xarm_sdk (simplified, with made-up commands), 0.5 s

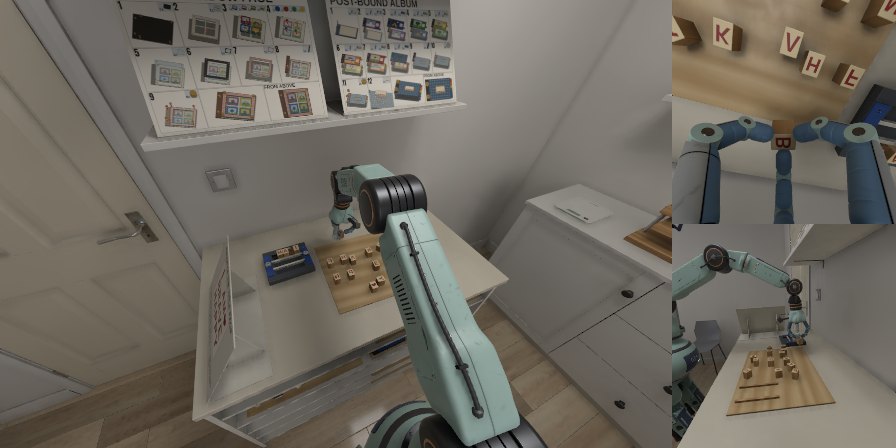R 655 -97 94, 6 0 -100, 28 96 2, 25, tips 0 -21 132, 17 9 132, -18 10 132. Base. Camera 47 177 722, 70 -29 -65, -39 -92 0
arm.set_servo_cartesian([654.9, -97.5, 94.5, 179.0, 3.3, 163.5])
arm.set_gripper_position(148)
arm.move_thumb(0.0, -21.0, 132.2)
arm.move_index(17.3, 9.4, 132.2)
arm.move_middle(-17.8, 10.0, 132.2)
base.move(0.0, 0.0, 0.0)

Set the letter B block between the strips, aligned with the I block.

arm.set_servo_cartesian([655.9, 32.7, 92.4, 183.0, 3.7, 223.2])
arm.set_gripper_position(60)
arm.move_thumb(0.0, -15.0, 129.0)
arm.move_index(8.2, 4.6, 126.2)
arm.move_middle(-8.0, 4.1, 126.1)
base.move(-0.1, 0.0, 0.0)
